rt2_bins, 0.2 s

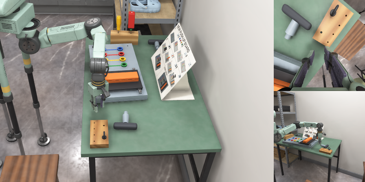R 677 -277 111, -1 1 -100, -69 -73 0, 30. Base. Camera 993 -1410 1197, -9 76 -64, 98 17 6

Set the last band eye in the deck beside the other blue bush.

0 145 93 127 129 128 88 190 128 128 128
